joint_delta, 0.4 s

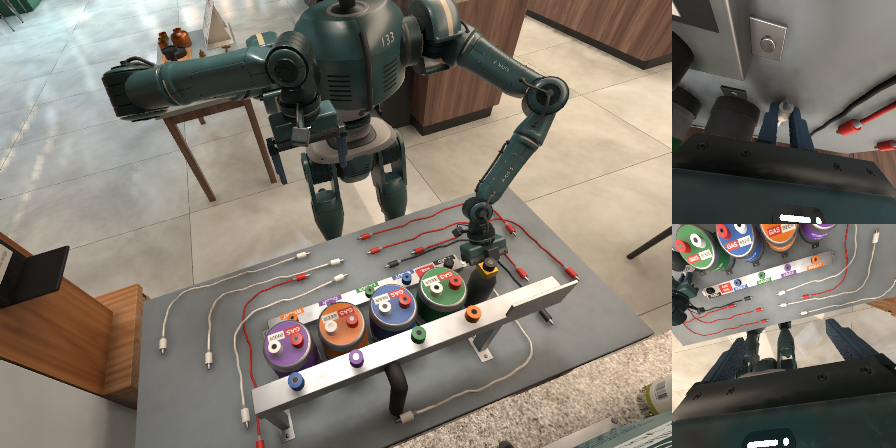R joints 121 51 -96 116 -64 98 -114, 367 -196 443, 0 0 -100, 0 -100 0, 110. L joints 71 34 -124 88 21 -44 -76, 520 201 16, 57 1 -82, -2 100 0, 16. Torso joints 476. Base. Camera 870 -259 868, -63 11 -76, 30 95 -10

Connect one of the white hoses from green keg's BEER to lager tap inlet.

R501500500501501500501500 L520545494555491491497484 B500500500
